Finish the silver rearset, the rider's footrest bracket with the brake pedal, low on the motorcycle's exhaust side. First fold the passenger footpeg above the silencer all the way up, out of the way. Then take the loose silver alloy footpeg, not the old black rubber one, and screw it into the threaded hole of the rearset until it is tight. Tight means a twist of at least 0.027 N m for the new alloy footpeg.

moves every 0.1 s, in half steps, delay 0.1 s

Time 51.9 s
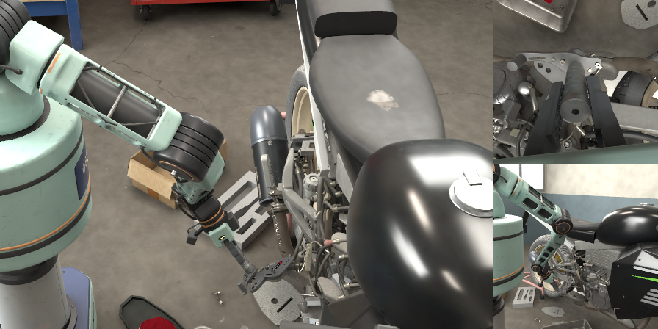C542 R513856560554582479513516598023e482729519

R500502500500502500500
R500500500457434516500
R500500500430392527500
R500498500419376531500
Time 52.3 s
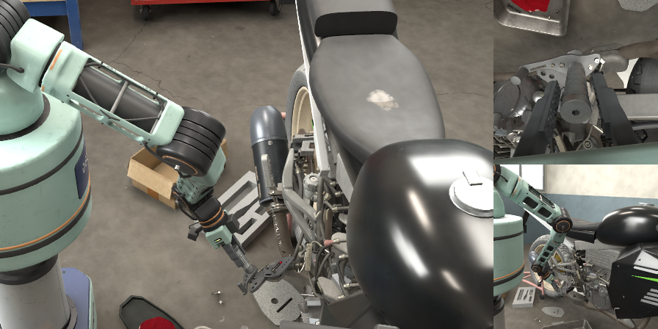C542 R513857560554582479494528596034e484726526

R500498500416370534500
R502498500414370535500
R502498500414370535500
R502498500413370533500e490460650
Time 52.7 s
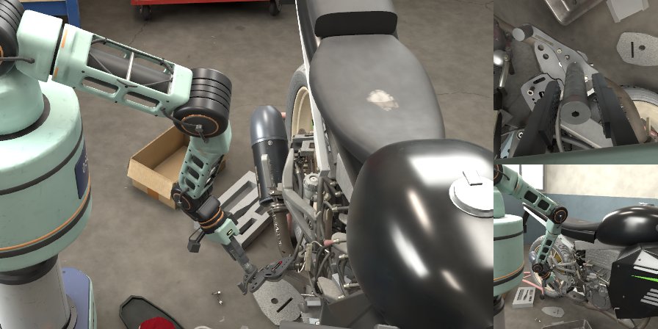C542 R513857560554582480434556551034e488717545

R500498500413368533500
R502496500413368533500
R500496500414370535500
R502496501413370533500
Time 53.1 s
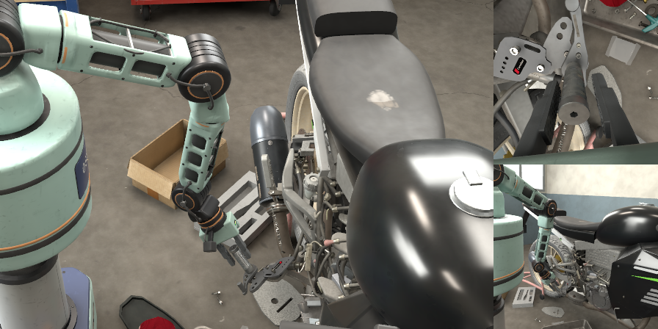C542 R512857559554582480417548472034e484713567

R502496501413370533500e427504643
R502498500413368533500
R502498500413370533500
R502498500413370533500
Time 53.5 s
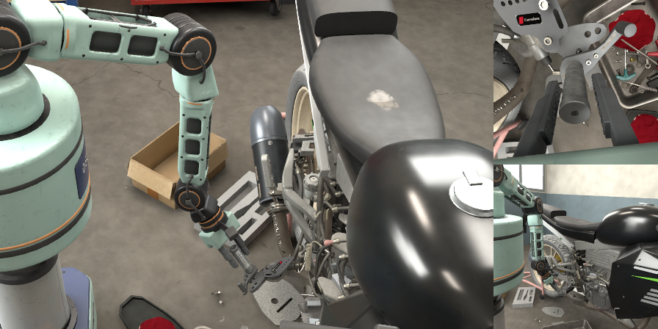C542 R513857560554582480461503408034e473715587

R500498500413370533500
R500496500413370533500
R500496500413368533500
R500496500413368533500
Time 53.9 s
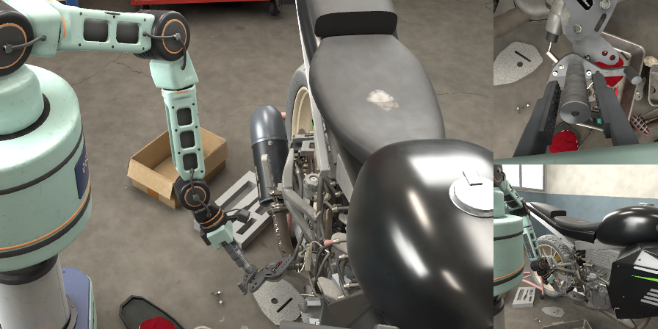C542 R513857560554582480528460413034e457721601

R502498500413370533500
R502498500413370533500
R502498500413370533500
R500498500413370533500
